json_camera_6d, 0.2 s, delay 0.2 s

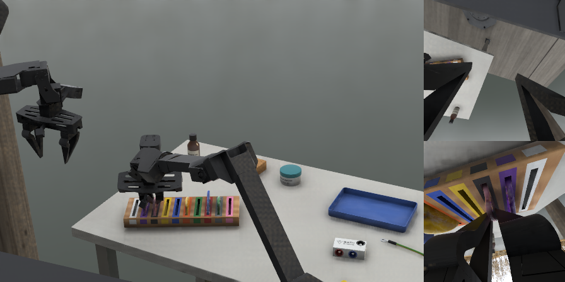R -139 144 1737, 6 49 87, -100 2 6, 5. L -358 31 1601, 2 87 50, -91 -19 36, 66. Camera 941, -5 -90 -44
{"right": {"position": [-0.139, 0.144, 1.737], "rotation": [-0.010, 0.870, -0.493, -0.998, 0.021, 0.059], "gripper": 0.005}, "left": {"position": [-0.358, 0.031, 1.601], "rotation": [-0.403, 0.460, -0.791, -0.915, -0.186, 0.358], "gripper": 0.066}}

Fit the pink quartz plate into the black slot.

{"right": {"position": [-0.139, 0.145, 1.738], "rotation": [-0.013, 0.871, -0.490, -0.998, 0.018, 0.059], "gripper": 0.020}, "left": {"position": [-0.358, 0.031, 1.601], "rotation": [-0.404, 0.460, -0.791, -0.915, -0.188, 0.358], "gripper": 0.066}}
